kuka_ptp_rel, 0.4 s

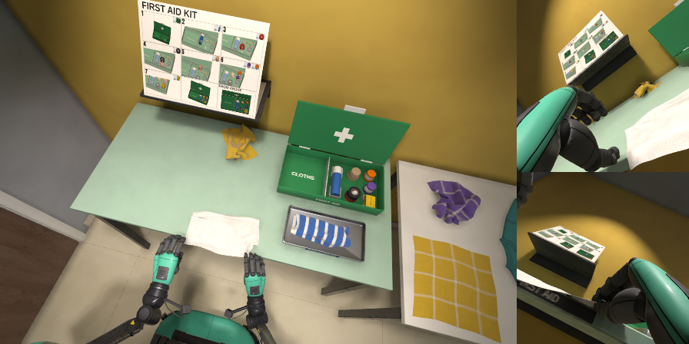R joints 10 36 -56 83 -128 -64 158, 460 -115 10, 92 34 -18, 17 6 98, 0, tips 14 43 125, 22 50 126, 4 48 126, -13 47 121, -28 49 109. L joints -13 32 -38 129 -70 -51 82, 420 118 82, 75 4 -66, -66 -4 -75, 49, tips 15 -15 124, 21 -79 125, 4 -79 125, -13 -80 121, -27 -82 109. Torso joints 271. Base. Camera 271 -148 1019, 48 7 -87, 23 -97 5

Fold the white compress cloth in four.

R: GRIP(0.1)
L: PTP_REL {A1 1.46, A2 4.11, A3 -4.45, A4 -12.55, A5 -27.35, A6 -2.98, A7 29.97}
L: GRIP(49.2)
